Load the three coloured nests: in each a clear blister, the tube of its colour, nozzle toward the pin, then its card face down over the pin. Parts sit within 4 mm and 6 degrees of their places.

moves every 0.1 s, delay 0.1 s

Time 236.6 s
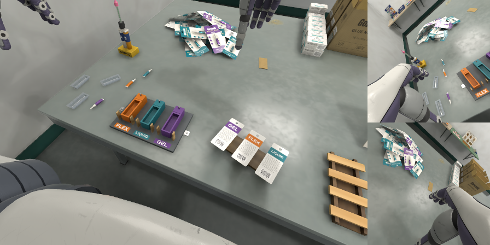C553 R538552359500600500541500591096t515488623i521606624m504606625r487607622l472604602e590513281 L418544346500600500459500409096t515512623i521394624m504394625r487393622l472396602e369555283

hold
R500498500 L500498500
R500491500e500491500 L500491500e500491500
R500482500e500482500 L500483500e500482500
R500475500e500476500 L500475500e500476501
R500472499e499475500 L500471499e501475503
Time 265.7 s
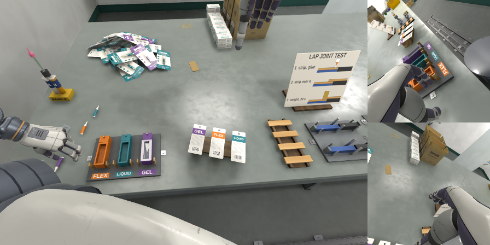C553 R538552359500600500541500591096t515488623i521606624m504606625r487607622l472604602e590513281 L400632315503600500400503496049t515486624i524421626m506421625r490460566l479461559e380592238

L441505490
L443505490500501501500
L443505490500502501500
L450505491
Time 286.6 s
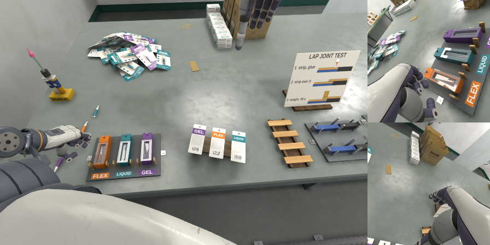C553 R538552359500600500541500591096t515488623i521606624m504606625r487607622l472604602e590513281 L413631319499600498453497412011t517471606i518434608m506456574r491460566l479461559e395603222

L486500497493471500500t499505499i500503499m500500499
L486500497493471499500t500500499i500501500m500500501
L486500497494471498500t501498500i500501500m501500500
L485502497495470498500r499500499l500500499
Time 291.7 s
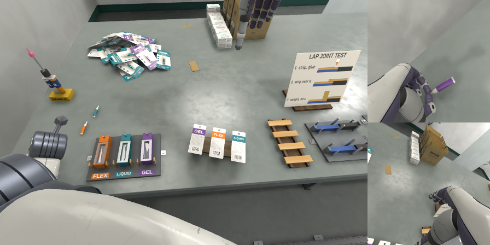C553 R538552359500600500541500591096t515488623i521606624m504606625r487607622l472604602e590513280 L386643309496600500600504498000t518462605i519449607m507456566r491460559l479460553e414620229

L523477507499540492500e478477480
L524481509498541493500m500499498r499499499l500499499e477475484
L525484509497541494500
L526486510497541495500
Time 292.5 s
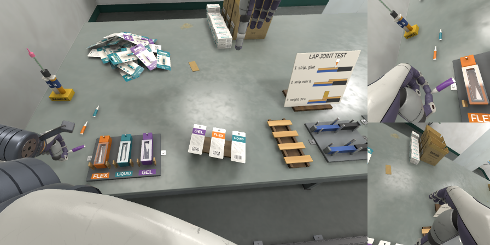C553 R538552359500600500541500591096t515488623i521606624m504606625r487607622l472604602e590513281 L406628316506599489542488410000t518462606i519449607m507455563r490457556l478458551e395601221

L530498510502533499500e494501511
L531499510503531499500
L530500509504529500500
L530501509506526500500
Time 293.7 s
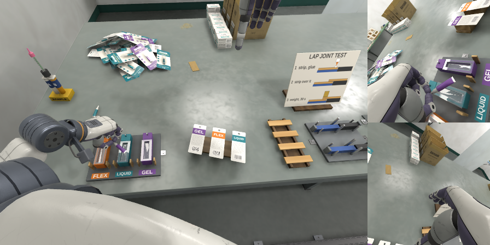C553 R538552359500600500541500591096t515488623i521606624m504606625r487607622l472604602e590513281 L442628327499600508438506422000t518462606i519448607m507455563r490457556l478458551e385599237

L530502509508522502500
L529503509508522502500
L529503508509522502500
L529502508509523502500
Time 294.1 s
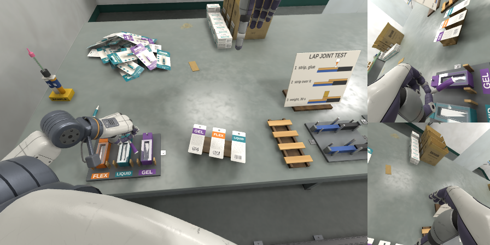C553 R538552359500600500541500591096t515488623i521606624m504606625r487607622l472604602e590513281 L454629331501598520417512445000t518462606i519448607m507455563r490457556l478458551e382598248

L527502507508522502500
L522502506506518502500
L516502504505513501500
L508501502503507500500
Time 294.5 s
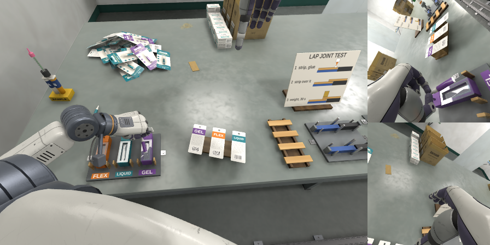C553 R538552359500600500541500591096t515488623i521606624m504606625r487607622l472604602e590513281 L465629334505595530405513473000t518462606i519448607m507455563r490457556l478458551e379595261

hold
L500500500
hold
hold
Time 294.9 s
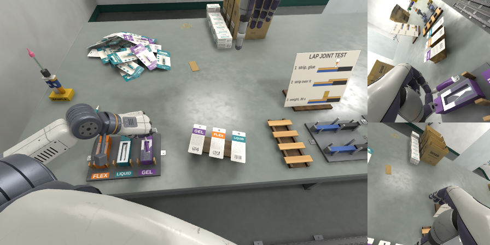C553 R538552359500600500541500591096t515488623i521606624m504606625r487607622l472604602e590513281 L467630335507595532403514479000t518462606i519448607m507455563r490457556l478458551e379594264

L500504500501503502500
L499508499502507504500
L499515499502510505500
L498520499503511505500
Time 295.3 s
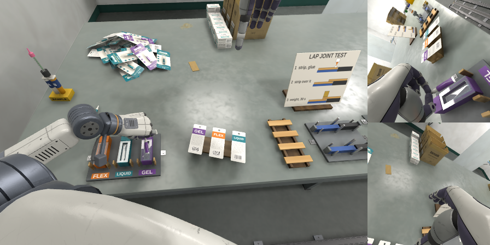C553 R538552359500600500541500591096t515488623i521606624m504606625r487607622l472604602e590513281 L467632335505594533402511485000t518462606i519448607m507455563r490457556l478458551e378593265

L499520499502508504500
L500516499
L500512500e504507496
L500510500e504507495
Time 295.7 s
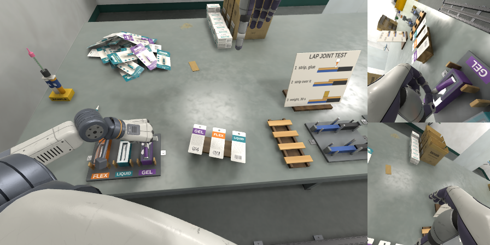C553 R538552359500600500541500591096t515488623i521606624m504606625r487607622l472604602e590513281 L467639334504594535400506494000t518462606i519448607m507455563r490457556l478458551e377591267

L500506500e502504497
Le500501499
hold
hold
Lt500498499i500503498
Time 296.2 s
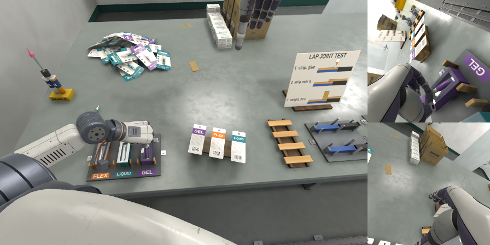C553 R538552359500600500541500591096t515488623i521606624m504606625r487607622l472604602e590513281 L467641334504594535400507494000t518462606i519448608m507455563r490457556l478458551e378593266

Lt500500499i500501500
Lt500502500i500498500
Lt500505501i499495500
Lt500509501i498488500m500500502r500501502l500501501
Lt500505501i499491500m500500503r500503503l500500503
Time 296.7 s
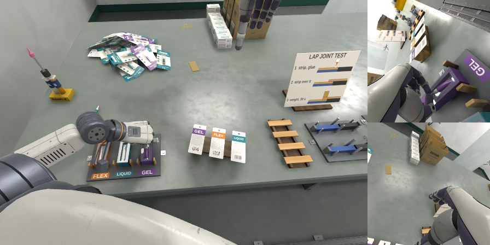C553 R538552359500600500541500591096t515488623i521606624m504606625r487607622l472604602e590513281 L467641334504594535400507494000t518464606i519447608m507455563r490457556l478458551e378593266

Lt500502500m500500506r500502506l500501503
Lm500500506r500501504l501502506
Lm500500506
Lm500501505r500500502l500500503
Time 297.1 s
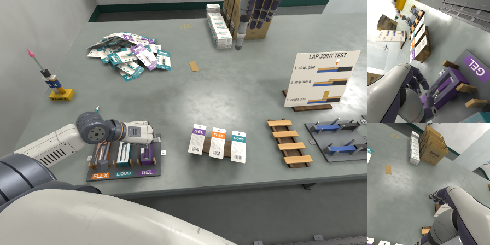C553 R538552359500600500541500591096t515488623i521606624m504606625r487607622l472604602e590513281 L467641334504594535400507494007t517469606i518438608m507456568r490459561l478460555e378593266

L500497500m500500502r500500502l500500502
L500490500m500500502r500500502
L494483504499500500500r500500502
L485477512498499500500r500500502
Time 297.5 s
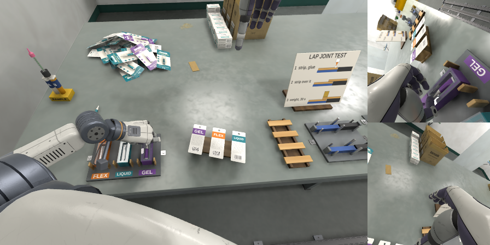C553 R538552359500600500541500591096t515488623i521606624m504606625r487607622l472604602e590513281 L467640334504594535400507494007t517468606i518438608m507456573r490459563l478461559e378593266

L473479521496499500500r500500502
L463488529495499499500
L457498534494499499500
L456503535493499500500
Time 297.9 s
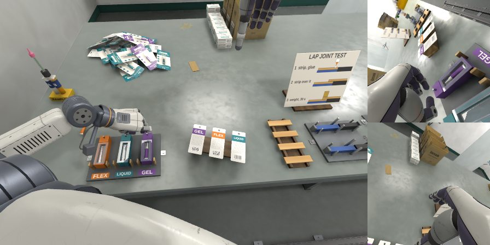C553 R538552359500600500541500591096t515488623i521606624m504606625r487607622l472604602e590513281 L457632341504595530401507493007t517468606i518438608m507456574r490460566l479461559e374585270

L456505535494500500500
L456506535494500500500
L456508535494499500500
L456509535494499500500
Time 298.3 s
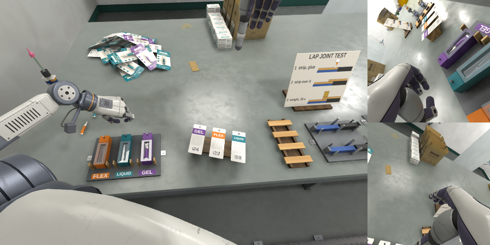C553 R538552359500600500541500591096t515488623i521606624m504606625r487607622l472604602e590513281 L440634355505597522401507492007t517468606i518438608m507456574r490459566l479461559e374582275

L456511534494499500500
L456511534493499500500
L457511534493499500500
L457511533494499500500
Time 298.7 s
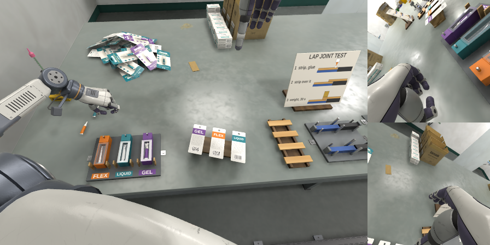C553 R538552359500600500541500591096t515488623i521606624m504606625r487607622l472604602e590513281 L422638368506599513401507490007t517468606i518438608m507456574r490459566l479461559e376581286

L458511532495499500500
L461510530495499500500
L466509527495499500500e534510542
L473507522496499501500
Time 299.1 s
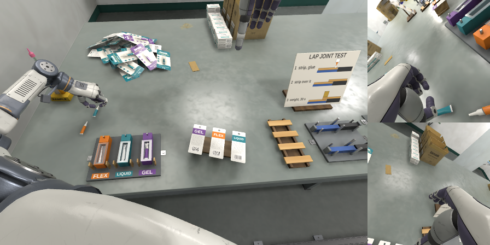C553 R538552359500600500541500591096t515488623i521606624m504606625r487607622l472604602e590513281 L406642381507600505401507488007t517468606i518438608m507456574r490459566l479461559e385584300

L481506516497499501500
L489503509
hold
hold
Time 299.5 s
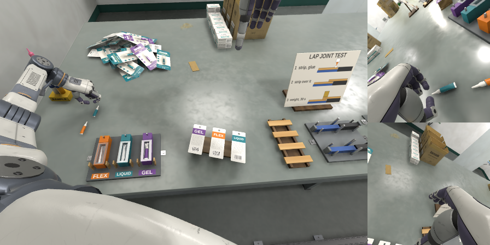C553 R538552359500600500541500591096t515488623i521606624m504606625r487607622l472604602e590513280 L398644387507600501401507487007t517469606i518438608m507456574r490459566l479461559e396583313

L499500500
hold
hold
L504505502500501500500
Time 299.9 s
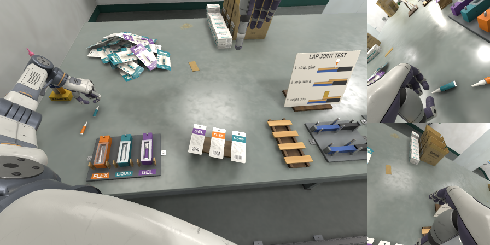C553 R538552359500600500541500591096t515488623i521606624m504606625r487607622l472604602e590513281 L397645388506600501401506487007t517469606i518438608m507456574r490459566l479461559e396583314

L508510503500502500500
L511516504500503500500
L510520504500503500500
L507519503
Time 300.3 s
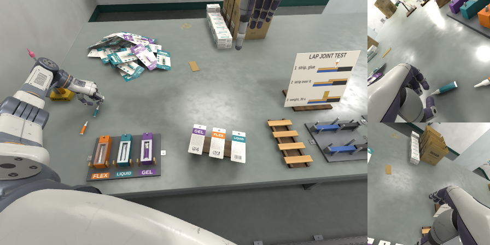C553 R538552359500600500541500591096t515488623i521606624m504606625r487607622l472604602e590513281 L400649389506600501401506490007t517469606i518438608m507456574r490459566l479461559e399584316

L503514502
L500507500
hold
hold
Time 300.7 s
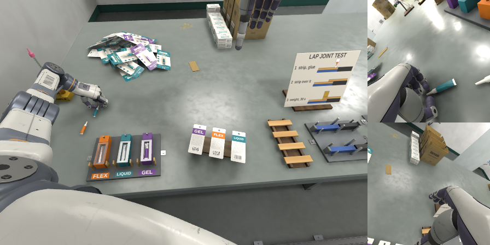C553 R538552359500600500541500591096t515488623i521606624m504606625r487607622l472604602e590513281 L401654389506600501401506491006t517468606i518438608m507456574r490459566l479461559e404584320

hold
L500501500t500496500i500505500
L500502500
hold
Lt500498501i500505500
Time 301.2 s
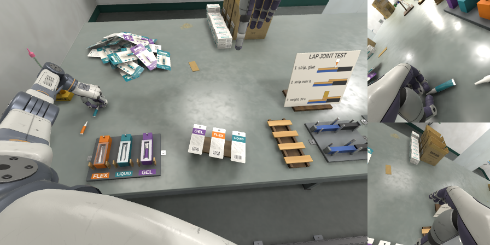C553 R538552359500600500541500591096t515488623i521606624m504606625r487607622l472604602e590513281 L401654389506600501401506491001t517465606i518442608m507456574r490459566l479461559e404584320

hold
Lt500499501i500505501
Lt500498500i500504500
hold
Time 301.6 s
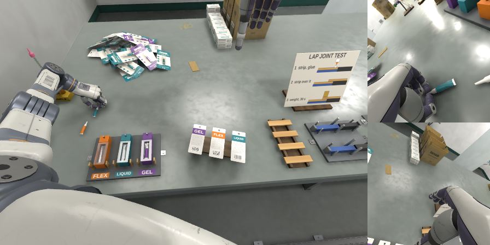C553 R538552359500600500541500591096t515488623i521606624m504606625r487607622l472604602e590513281 L401654389506600501401506491000t517463606i519446608m507456574r490459566l479461559e404584321

Lt500501499i500501499
L500501500t501499498i501503498m500500499r500500499l500500499
L499498500t501496497i501505497m500500497r500500497l501500497
L499491500
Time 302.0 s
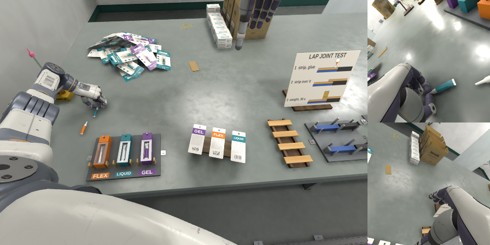C553 R538552359500600500541500591096t515488623i521606624m504606625r487607622l472604602e590513281 L402654389506600501401506491000t518463605i519448607m507456573r490459565l478461559e404584320

L501480499t501495498m500500497r500500497
L504471496i501504498m500500497r500500497l500500498
L509470488502499500500m500500497l500500498e465501464
L515474481503498499500t500495498m500500497r500500497l500500498e459497456
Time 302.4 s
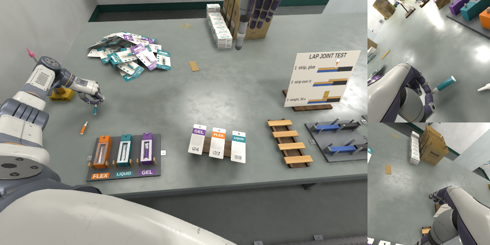C553 R538552359500600500541500591096t515488623i521606624m504606625r487607622l472604602e590513281 L402645388506600501401506491000t518462605i520449607m507456569r490460561l479461555e399585315

L519478475503498499500i500505498m500500497r500500497l500499498
L523483472504498498500m500500497l500499498
L526487470505498498500e475499457
L527491467505498498500t501494497i501505497m500500497r499499498l500499498e484510457
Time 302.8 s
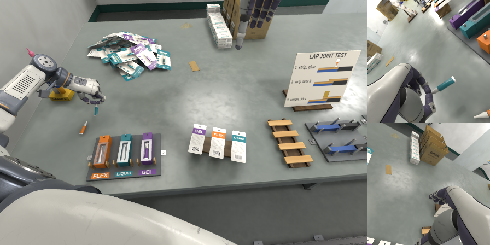C553 R538552359500600500541500591096t515488623i521606624m504606625r487607622l472604602e590513281 L410637378506600506401507489000t518462606i519449607m507456565r491460558l479460553e383582298

L530490462505497499500e488515453
L533489457506497499500e490514450
L535489455507497499500m500499499r500499499l500499499e493514449
L536490454507497499500
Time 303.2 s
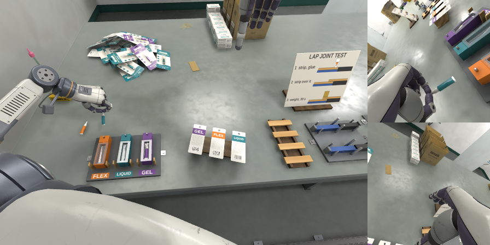C553 R538552359500600500541500591096t515488623i521606624m504606625r487607622l472604602e590513281 L422633363507599515402509485000t518462606i519449607m507456563r490459557l478459551e377586280

L537493454507496499500
L538495454507497499500
L537497454507497499500
L534498457506497499500
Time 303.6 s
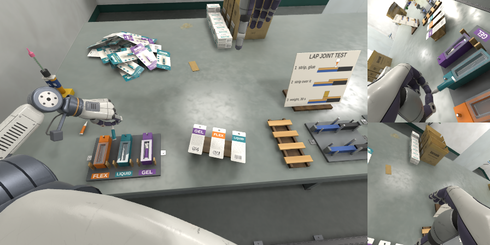C553 R538552359500600500541500591096t515488623i521606624m504606625r487607622l472604602e590513281 L437630345507597525402512481000t518462606i519449607m507455562r490458556l478458551e377592260

L527499466505498499500
L519499477503499499500r500499500
L510500489
hold
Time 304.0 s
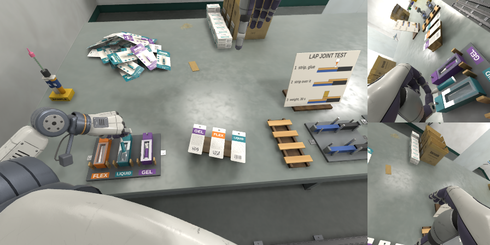C553 R538552359500600500541500591096t515488623i521606624m504606625r487607622l472604602e590513281 L446629334507595532403514479000t518462606i519449607m507455562r490458556l478458551e381596246

hold
hold
hold
L500501500500502503500
L500504500499504506500
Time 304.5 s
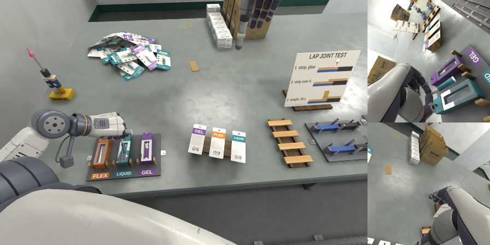C553 R538552359500600500541500591096t515488623i521606624m504606625r487607622l472604602e590513281 L447630333507595531403514479000t518462606i519449607m507455562r490457556l478458551e381596245

L500508500498507512500
L500511500497509515500
L500514500497509515500
L499516500498507512500
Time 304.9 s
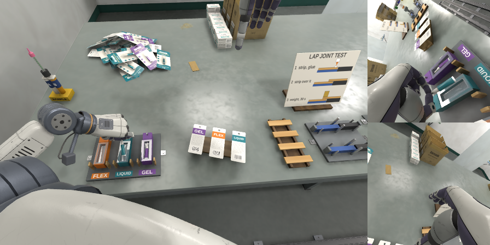C553 R538552359500600500541500591096t515488623i521606624m504606625r487607622l472604602e590513281 L446632333496596529401500488000t518462606i519449607m507455562r490457556l478458551e378592253

L499516499499504507500
L500513499
L500511500
L500509500
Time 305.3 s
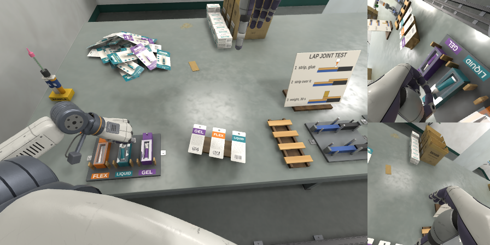C553 R538552359500600500541500591096t515488623i521606624m504606625r487607622l472604602e590513281 L446638333487595528401488494000t518462606i519449607m507455562r490457556l478458551e376590259

hold
L501502500
hold
hold
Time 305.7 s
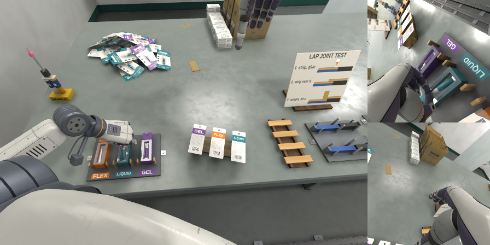C553 R538552359500600500541500591096t515488623i521606624m504606625r487607622l472604602e590513281 L446641333487595528401489494000t518462606i519449607m507455562r490457556l478458551e376591258

hold
Lt500497499i500503499
Lt500499500i500501500
Lt500502500i500498500
Lt500504500i499495500
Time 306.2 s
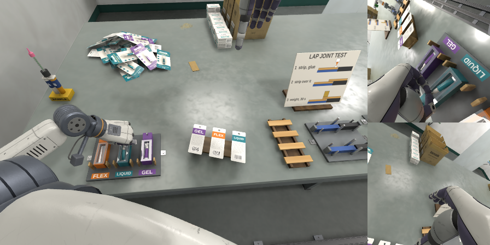C553 R538552359500600500541500591096t515488623i521606624m504606625r487607622l472604602e590513281 L446641333487595528401489494000t518463606i519449608m507455562r490457556l478458551e376591258

Lt500509501i498488499m500500502r500501502l500501501
Lt500505501i499490500m500501506r500503503l501503503
Lt500502500r500502506l500501504
Lm499500506r500501504l500501503
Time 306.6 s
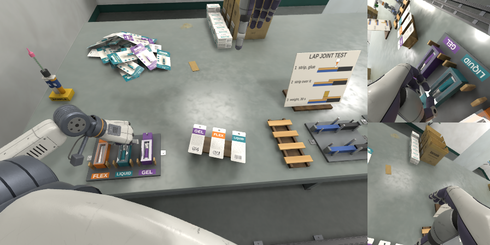C553 R538552359500600500541500591096t515488623i521606624m504606625r487607622l472604602e590513281 L446641333487595528401489494007t518469607i518439607m507455565r490459558l478459552e376591258

Lm499500506r500500503l501501506
Lr500500502
L500497500m500501504r500500502
L499491500m500500502r500500502
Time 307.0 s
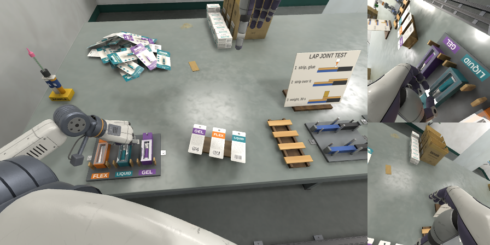C553 R538552359500600500541500591096t515488623i521606624m504606625r487607622l472604602e590513281 L446641333487595528401489494007t518469606i518437608m506456572r490460562l479461558e376591258

L494482503m500500501r500500502
L484476509498500499500r500500502
L471479517496499497500
L460489524494498496500
